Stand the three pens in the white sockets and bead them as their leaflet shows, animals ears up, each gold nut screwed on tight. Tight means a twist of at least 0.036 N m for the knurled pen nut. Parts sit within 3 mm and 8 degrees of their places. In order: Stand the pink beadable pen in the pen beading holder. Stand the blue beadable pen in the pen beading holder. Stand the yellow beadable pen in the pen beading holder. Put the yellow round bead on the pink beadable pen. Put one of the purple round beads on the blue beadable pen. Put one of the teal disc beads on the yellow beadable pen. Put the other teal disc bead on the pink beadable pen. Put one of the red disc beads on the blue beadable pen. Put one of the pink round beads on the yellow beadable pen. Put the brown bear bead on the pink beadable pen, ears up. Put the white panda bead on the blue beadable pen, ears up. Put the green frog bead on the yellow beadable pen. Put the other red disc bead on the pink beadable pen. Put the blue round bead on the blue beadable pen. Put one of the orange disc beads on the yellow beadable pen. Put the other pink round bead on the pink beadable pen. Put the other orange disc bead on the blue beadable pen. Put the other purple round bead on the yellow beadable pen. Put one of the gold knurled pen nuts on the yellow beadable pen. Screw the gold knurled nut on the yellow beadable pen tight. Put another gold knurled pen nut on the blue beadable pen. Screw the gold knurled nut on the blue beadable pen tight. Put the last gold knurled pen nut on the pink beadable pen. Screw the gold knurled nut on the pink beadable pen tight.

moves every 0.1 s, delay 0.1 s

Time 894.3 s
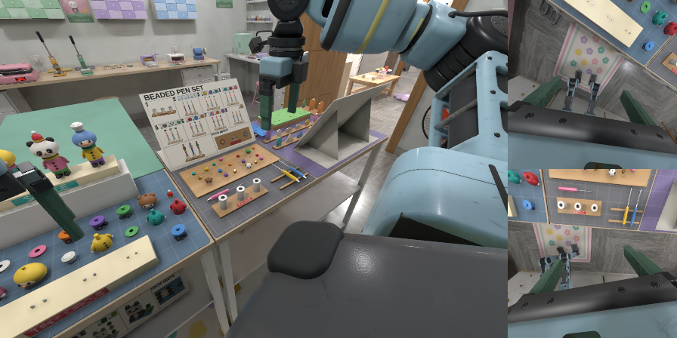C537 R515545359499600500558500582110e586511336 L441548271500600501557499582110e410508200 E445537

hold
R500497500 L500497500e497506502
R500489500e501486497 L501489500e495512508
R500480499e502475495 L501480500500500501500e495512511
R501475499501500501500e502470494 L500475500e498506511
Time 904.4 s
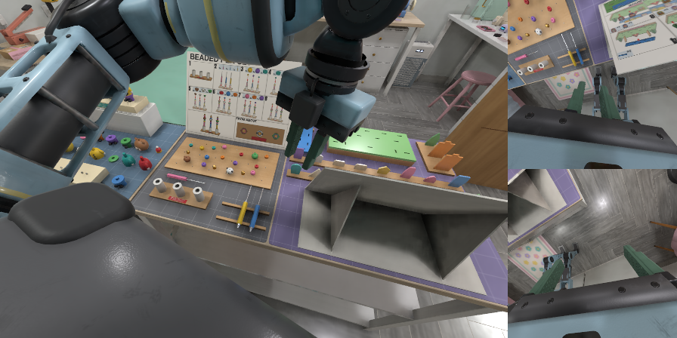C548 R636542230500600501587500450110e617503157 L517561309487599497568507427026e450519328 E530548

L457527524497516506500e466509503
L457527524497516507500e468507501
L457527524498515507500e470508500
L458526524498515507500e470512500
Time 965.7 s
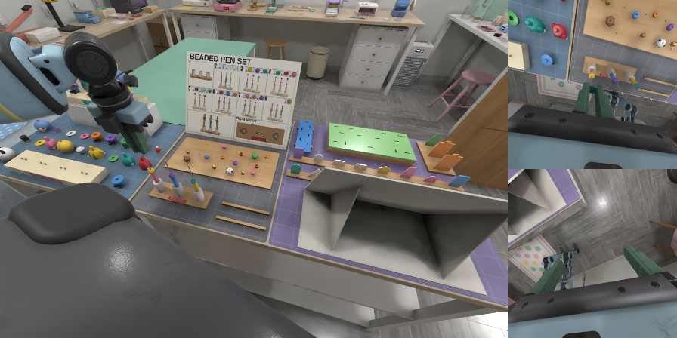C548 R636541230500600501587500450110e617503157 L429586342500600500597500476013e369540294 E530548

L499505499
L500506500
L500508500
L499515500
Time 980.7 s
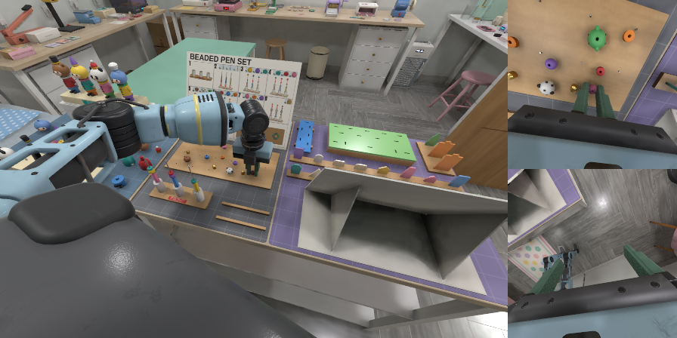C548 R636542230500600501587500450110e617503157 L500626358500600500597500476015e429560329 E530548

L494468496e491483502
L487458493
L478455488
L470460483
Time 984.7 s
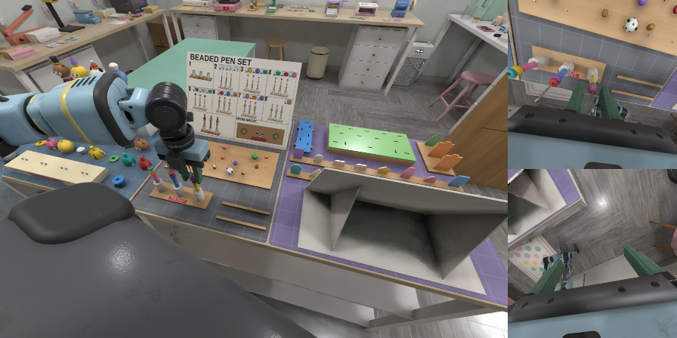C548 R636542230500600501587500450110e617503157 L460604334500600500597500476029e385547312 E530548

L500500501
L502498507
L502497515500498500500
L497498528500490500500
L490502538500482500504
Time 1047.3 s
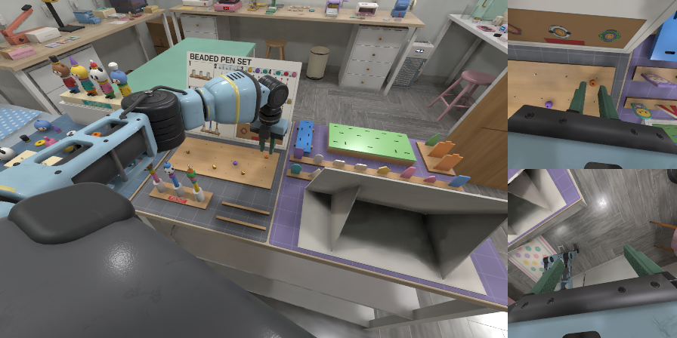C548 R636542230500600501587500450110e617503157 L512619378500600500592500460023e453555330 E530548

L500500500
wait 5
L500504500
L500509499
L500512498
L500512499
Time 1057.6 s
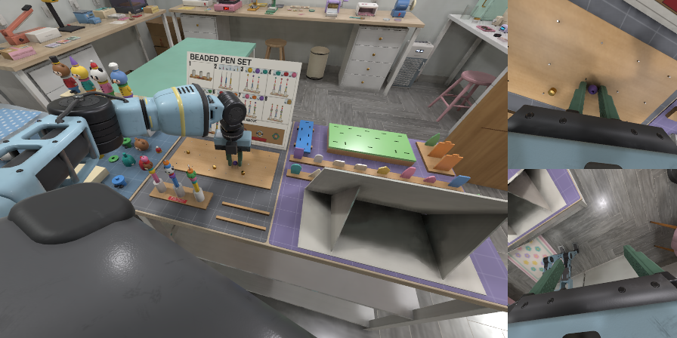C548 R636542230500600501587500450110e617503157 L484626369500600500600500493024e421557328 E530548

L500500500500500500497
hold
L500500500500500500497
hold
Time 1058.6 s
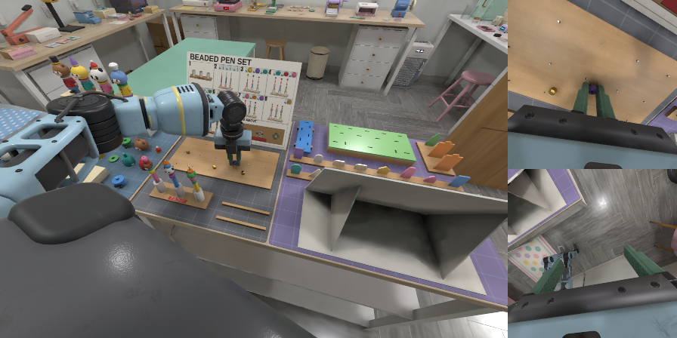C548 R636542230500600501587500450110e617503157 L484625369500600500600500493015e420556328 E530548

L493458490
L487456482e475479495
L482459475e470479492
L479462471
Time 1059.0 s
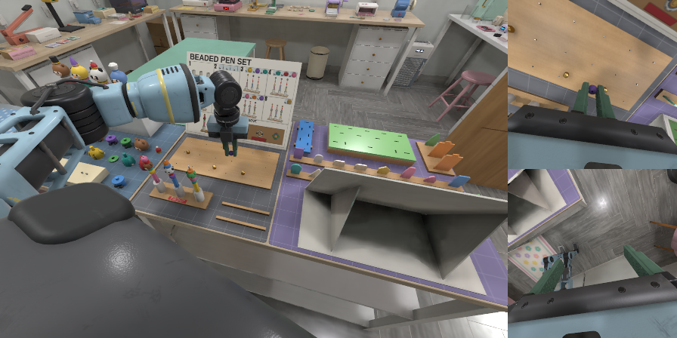C548 R636542230500600501587500450110e617503157 L481609365500600500600500493015e414549327 E530548

L478463469
L477465468
L476468466
L474476464
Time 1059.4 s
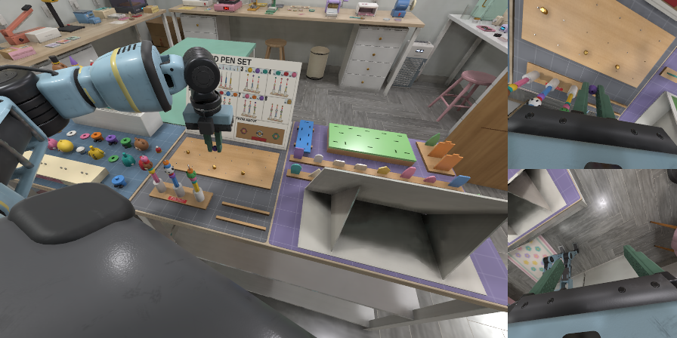C548 R636542230500600501587500450110e617503157 L472593352500600501600500493015e401543322 E530548

L474484464
L479493471
L487498481
L494500490
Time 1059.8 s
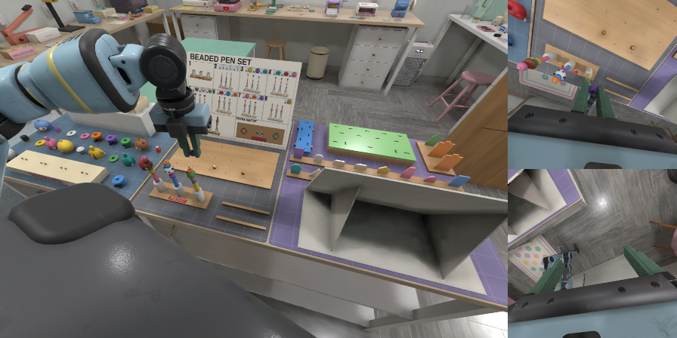C548 R636542230500600501587500450110e617503157 L462586338500600501600500493015e389541315 E530548

L497500496
hold
hold
hold
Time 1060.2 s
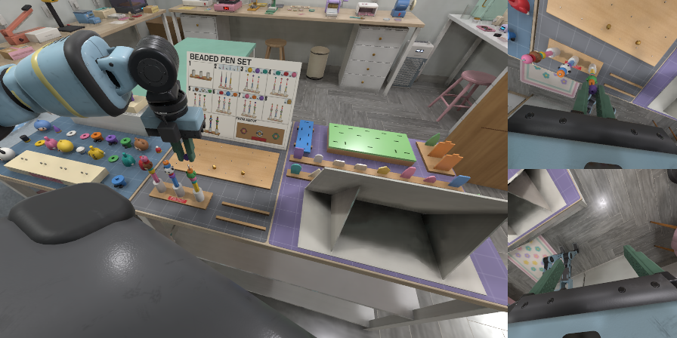C548 R636542230500600501587500450110e617503157 L460586335500600500600500493015e387541313 E530548

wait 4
L500503497
L500506494
L499506495
L499505498
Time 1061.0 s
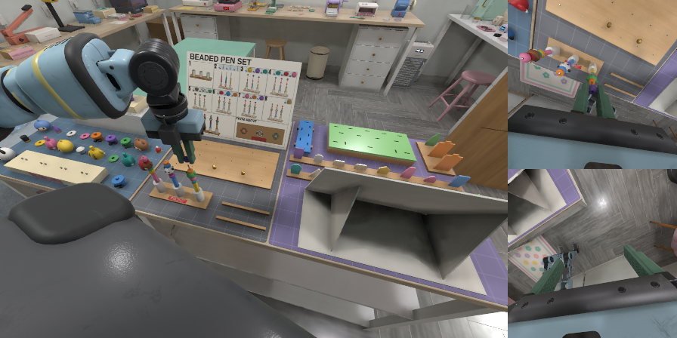C548 R636542230500600501587500450110e617503157 L460587334500600500600500493015e386541313 E530548

L500506499
L500508500
L500510500
L500512500
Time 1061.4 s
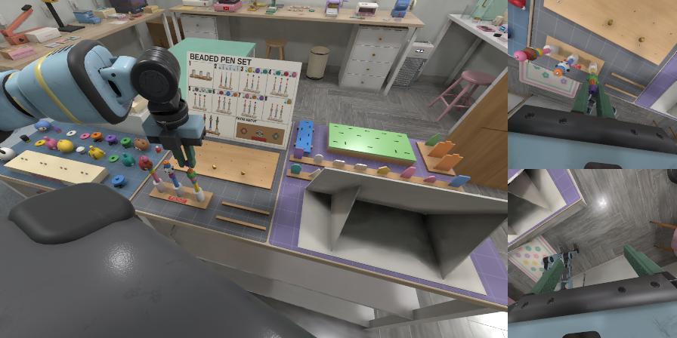C548 R636542230500600501587500450110e617503157 L460590333500600500600500493015e386542312 E530548

L500509500
L500505500
L500502500
L500501500
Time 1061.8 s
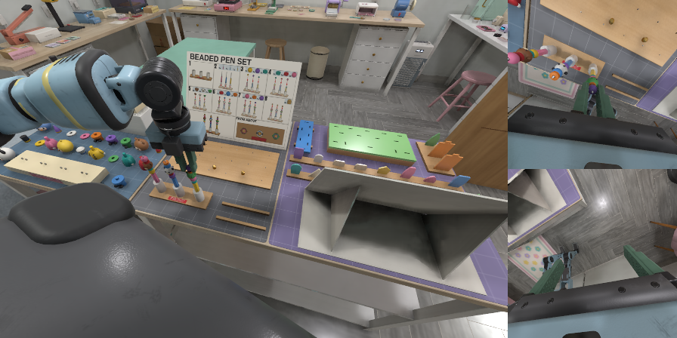C548 R636542230500600501587500450110e617503157 L460593333500600500600500493015e386543312 E530548

hold
hold
L500500500500500500514
hold
hold
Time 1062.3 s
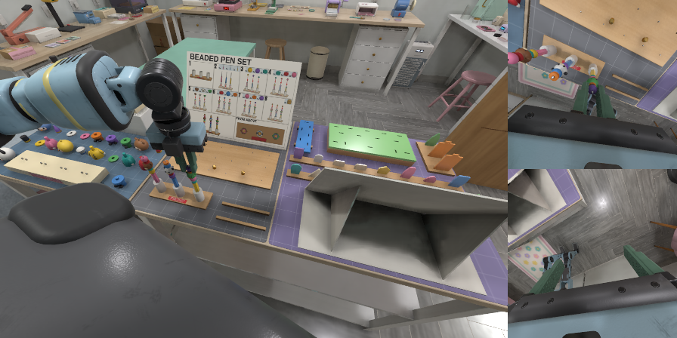C548 R636542230500600501587500450110e617503157 L460594333500600500600500493022e386543312 E530548

hold
L500499504
L501497512
L508500520500495500500e511497509
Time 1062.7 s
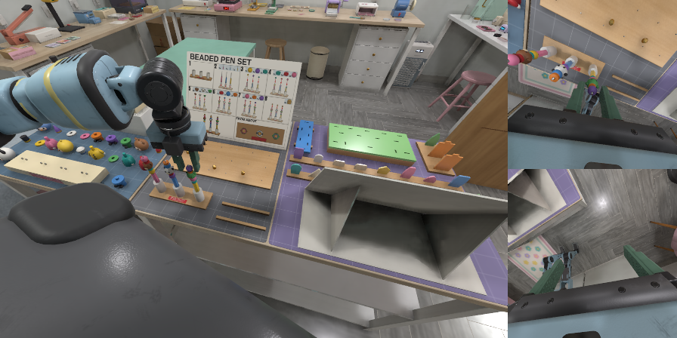C548 R636542230500600501587500450110e617503157 L460593335500600500600500493029e386543312 E530548

L520507527500486500500
L531516528500477500497
L537524525501472500500
L539528522501470500497
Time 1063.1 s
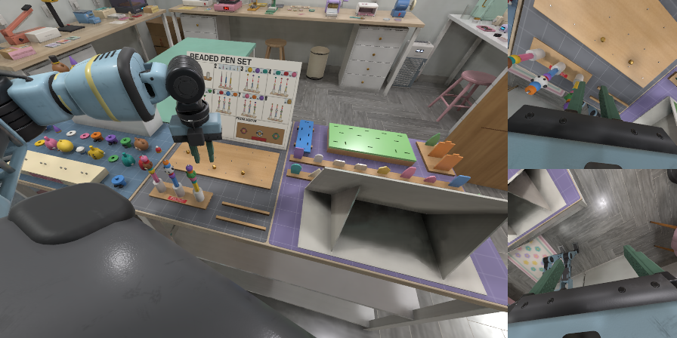C548 R636541230500600501587500450110e617503157 L469597345500600499598501517026e395544319 E530548

L539530521501470500500
L536532520501475500497
L532536518501482500500e536513511
L525532515501488500500
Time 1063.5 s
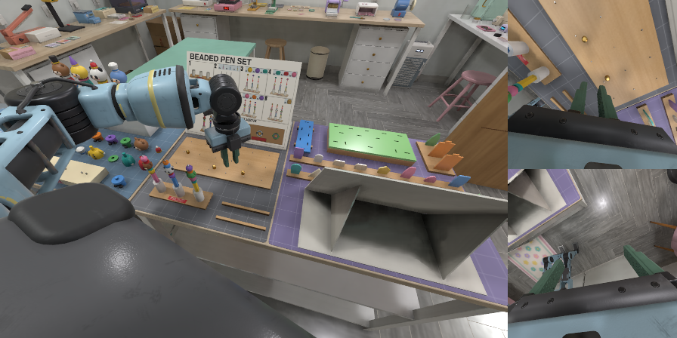C548 R636541230500600501587500450110e617503157 L485610354500600499584501554021e411550326 E530548

L516523511
L508514505
L503507502
L501502501
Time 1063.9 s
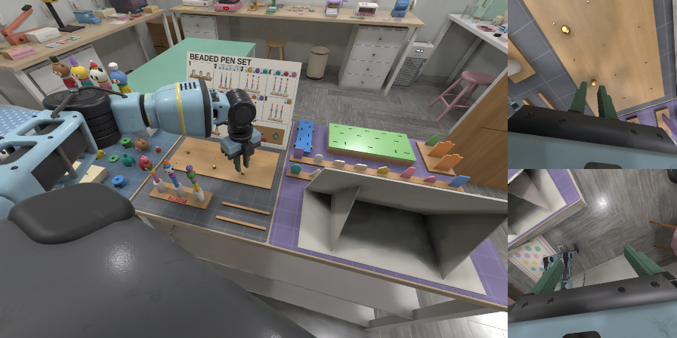C548 R636542230500600501587500450110e617503157 L491619358499600500580501560021e421554329 E530548

hold
L501500500
hold
L500500500500499500500
hold
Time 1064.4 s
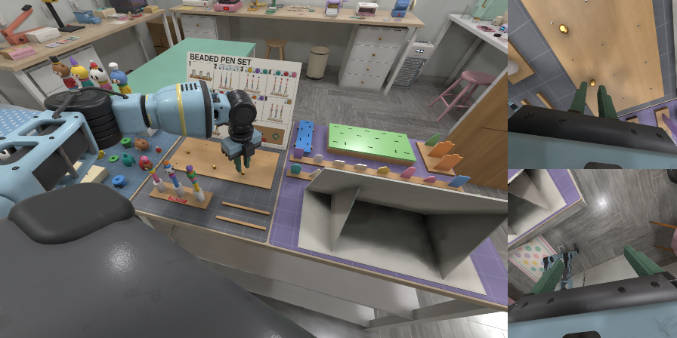C548 R636542230500600501587500450110e617503157 L492620358500600500580500560021e421554329 E530548

hold
hold
L500507500
L500514500
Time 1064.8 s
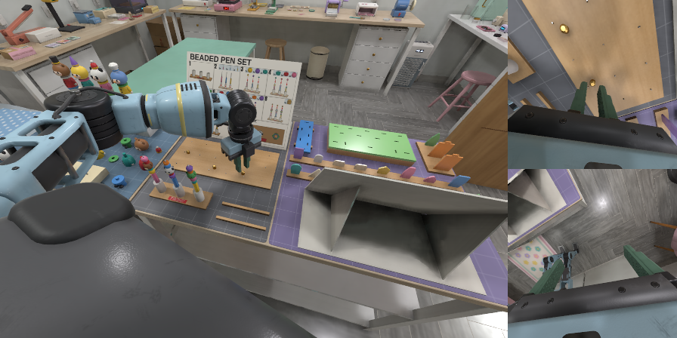C548 R636542230500600501587500450110e617503157 L492620359500600500580500560021e421554329 E530548

L500516500
L500513500500500500497
L500508500
L500503500500500500497
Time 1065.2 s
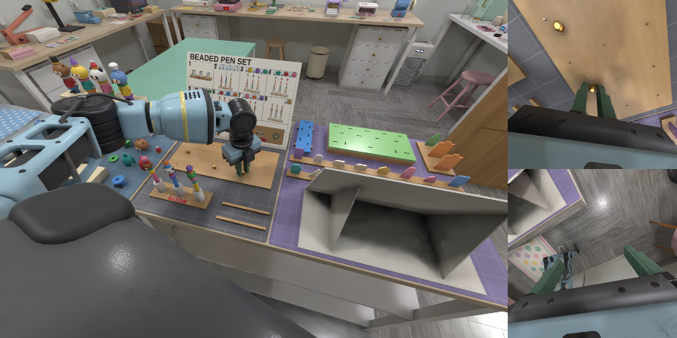C548 R636542230500600501587500450110e617503157 L492626358500600500580500560018e422557328 E530548

hold
L500499500500500500497
hold
L499500500500500500497
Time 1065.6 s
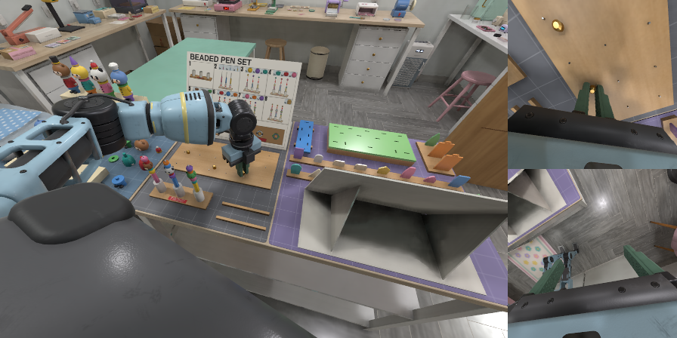C548 R636542230500600501587500450110e617503157 L492626358500600500580500560012e422557328 E530548

hold
L500499500
L500492500
L500483499
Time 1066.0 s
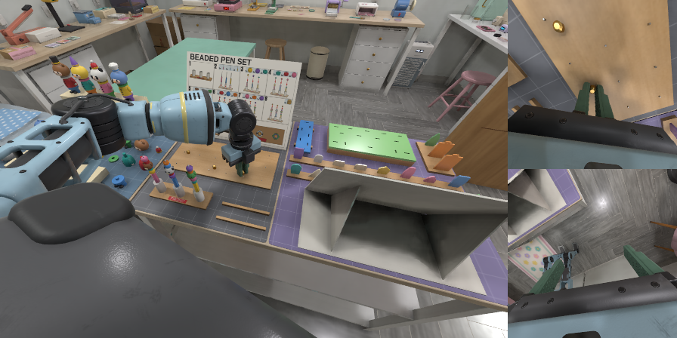C548 R636542230500600501587500450110e617503157 L491626358499600500580501560012e422557328 E530548

L496470497500496499500
L491459493500492500500e485480499
L482456487500485500500e478477497
L476459482500479500500
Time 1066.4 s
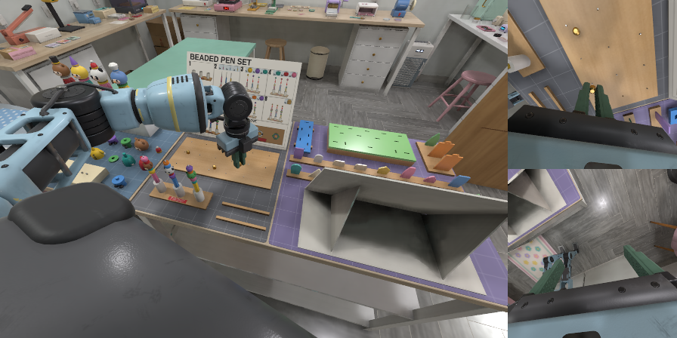C548 R636542230500600501587500450110e617503157 L489612356500600500574500567012e418552328 E530548

L472462479500476500500
L471463478500475501500
L469466477499475501500
L467468476499476500500
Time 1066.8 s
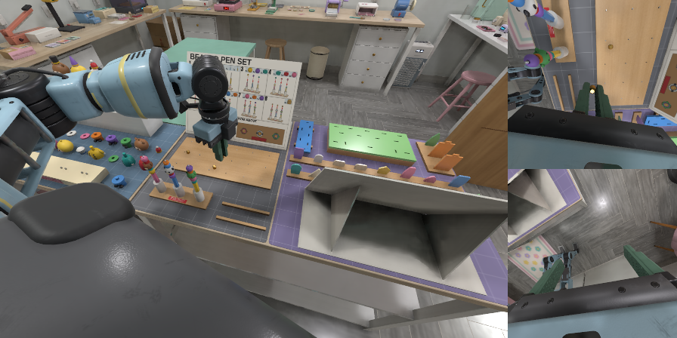C548 R636542230500600501587500450110e617503157 L477595347500600501547499589012e405545324 E530548

L465475474499481500500
L464485474499487501500
L472493479
L483498487500498500500
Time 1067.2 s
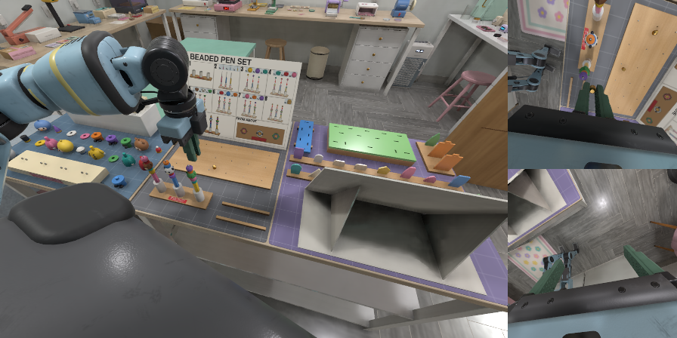C548 R636542230500600501587500450110e617503157 L462586337500600500523500597012e390541316 E530548

L492500494500499500500
L496500497
hold
L500500500499500500500
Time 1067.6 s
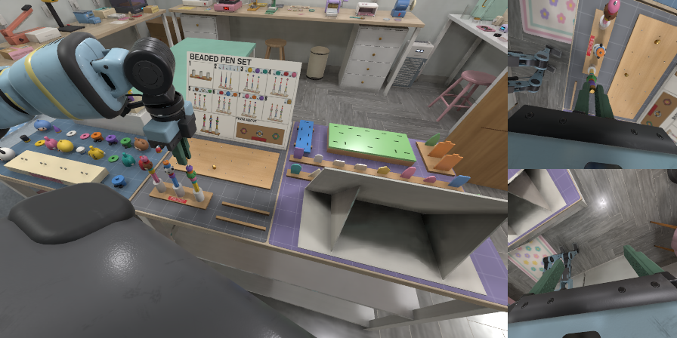C548 R636542230500600501587500450110e617503157 L459586334500600500522500597012e385541312 E530548

hold
hold
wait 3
L502503499
L504505498
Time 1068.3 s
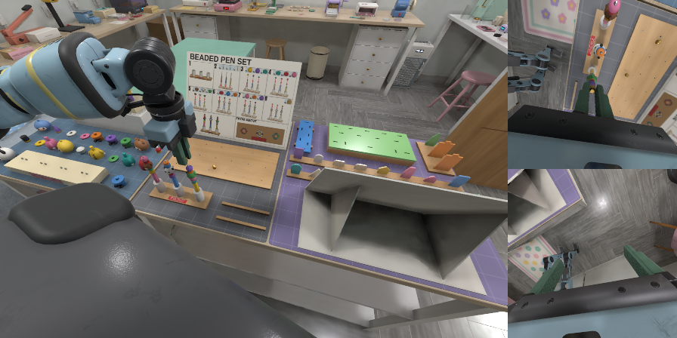C548 R636542230500600501587500450110e617503157 L459586334500600500522500597012e385541312 E530548

L503506498
L501505499
L500505500
L499504500
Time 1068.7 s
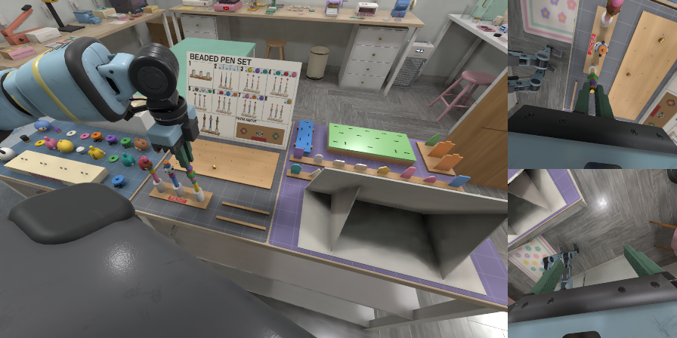C548 R636542230500600501587500450110e617503157 L460588333500600500522500597012e386542312 E530548

L499504500
L500503500500504500500
L501502500500524500500
L500501500500545500500e499497500
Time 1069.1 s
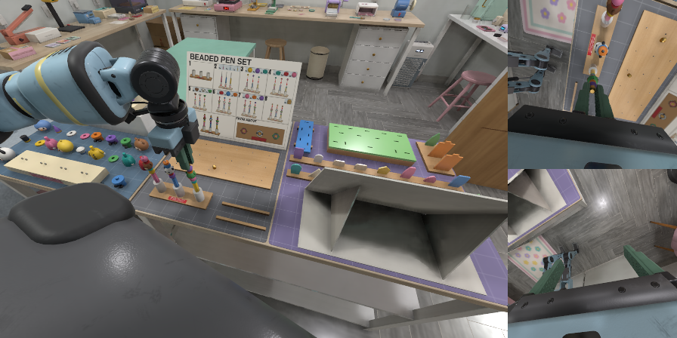C548 R636542230500600501587500450110e617503157 L460590333500600500524500597012e386542312 E530548

L500501500500556499500
L500501500499558499500
L500501500499558500500
L500501500500558500500
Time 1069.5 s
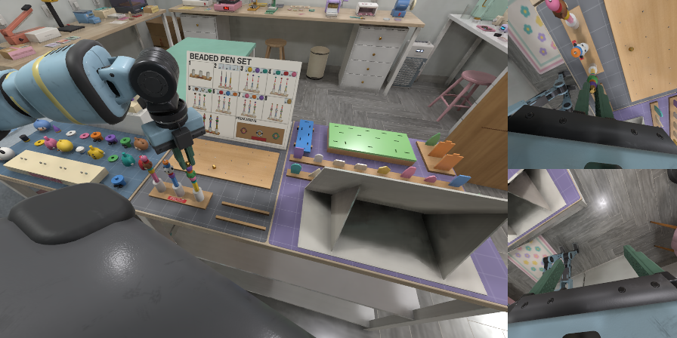C548 R636541230500600501587500450110e617503157 L460589333500600500584500555012e385542312 E530548

L500501500500558499500
L500501500499558500500e499498500
L500501500499558500500
L501501500499557500500
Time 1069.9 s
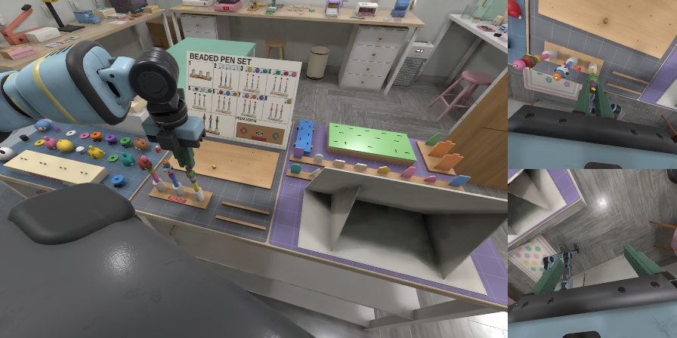C548 R636541230500600501587500450110e617503157 L460589333500600500596500472012e386542312 E530548

L500501500499557499500
L500501500500558499500
L500501500500558499500e501498500
L500501500500558500500
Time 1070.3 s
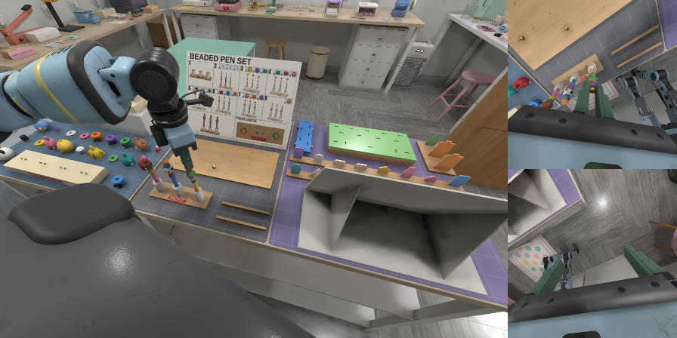C548 R636541230500600501587500450110e617503157 L460589333500600500542500409012e386542312 E530548

L500501500499558500500
L500501500499558500500
L500501500500558499500
L500501500500558499500e499498499
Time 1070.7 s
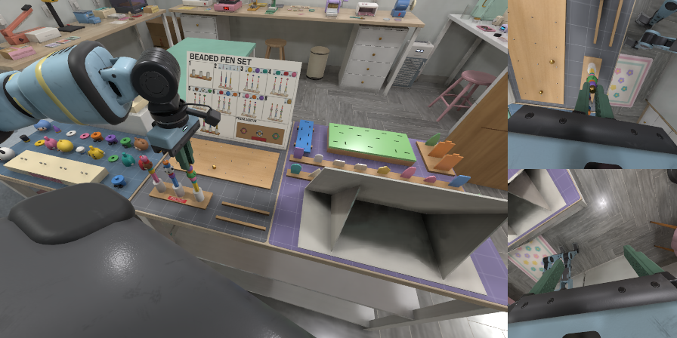C548 R636541230500600501587500450110e617503157 L460589333500600500459500409012e386542312 E530548

L500501500499558500500
L501501500499557500500
L500501500499557499500
L500501500500558499500
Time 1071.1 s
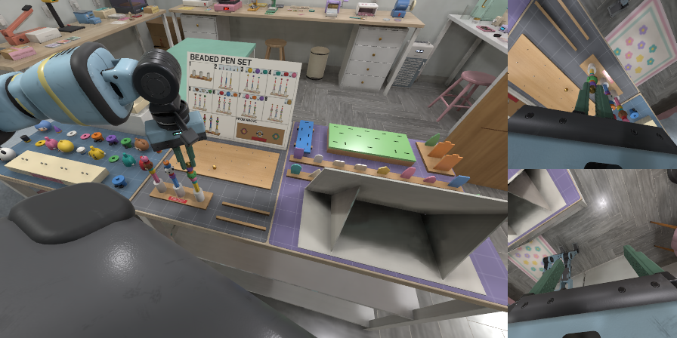C548 R636542230500600501587500450110e617503157 L460590334500600500404500471012e386543312 E530548

L500501500500558499500
L500501500500558500500e499498500
L500501500499556500500
L500501500499539500500
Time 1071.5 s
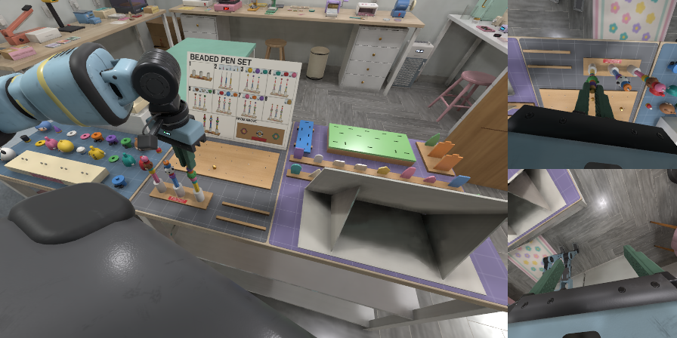C548 R636542230500600501587500450110e617503157 L460590334500600500415500553012e386543312 E530548

L500501500500516499500
hold
L500501500500500500500
hold
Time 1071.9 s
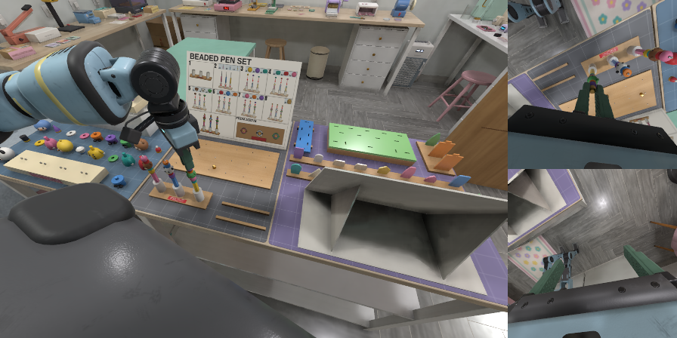C548 R636541230500600501587500450110e617503157 L460589333500600500439500579012e386542312 E530548

L500501500500499500507
hold
L500500500500498500500
L500499500500481500500
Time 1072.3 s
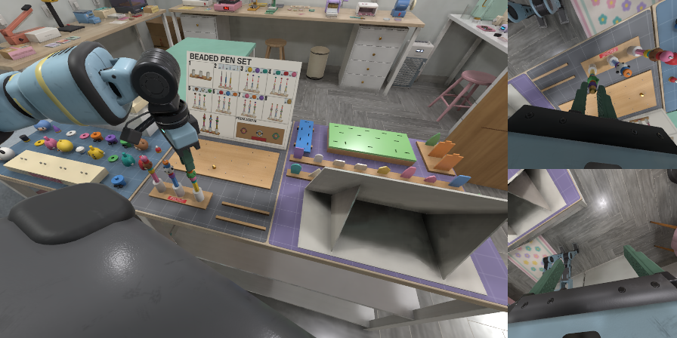C548 R636541230500600501587500450110e617503157 L460590333500600500438500579019e386542312 E530548

L500499500500458500500
L500500500500445500500
L500500501501443501500e499497500
L500500500501442501500
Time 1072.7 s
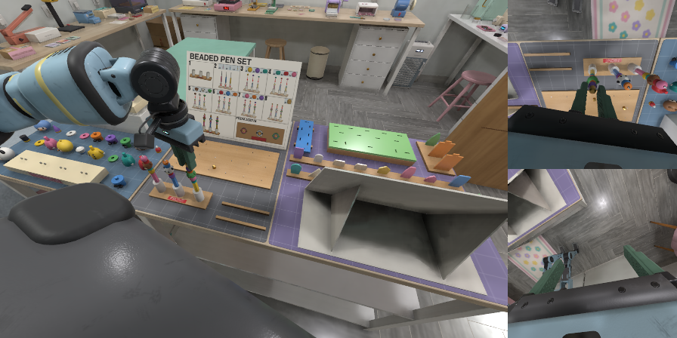C548 R636541230500600501587500450110e617503157 L460589333500600500408501539019e386543312 E530548

L501500500501442501500
L500500500500442500500
L500500500500442500500
L500500500500442501500
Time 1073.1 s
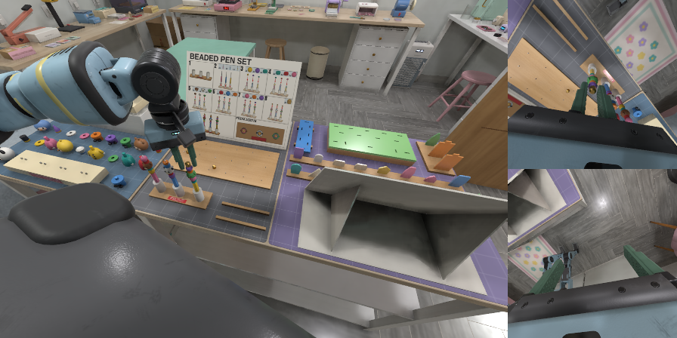C548 R636541230500600501587500450110e617503157 L460590333500600500410500456019e386542312 E530548

L500500500500443501500e499497500
L500500500501443501500
L500499500501442500500
L500500500500442500500
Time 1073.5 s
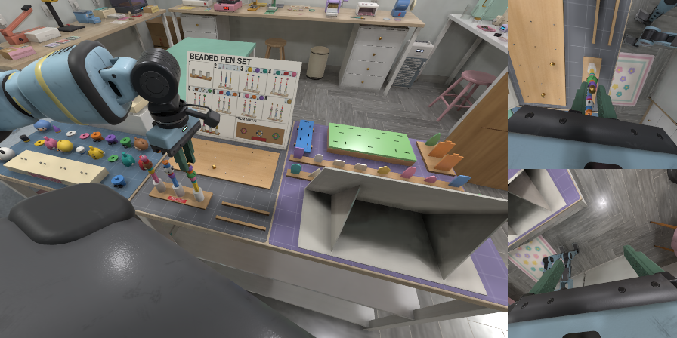C548 R636541230500600501587500450110e617503157 L460589333500600500474500403019e386542312 E530548

L500500500500442500500
L500500500500442501500e499498500
L500500500500442501500
L500500500501443501500
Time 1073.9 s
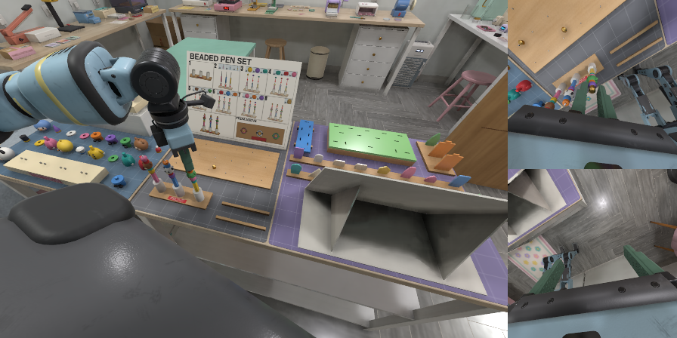C548 R636541230500600501587500450110e617503157 L460589333500600500557500418019e386542312 E530548

L500500500501443500500
L500500500500442500500
L500501500500442500500e501498500
L500500500500442501500
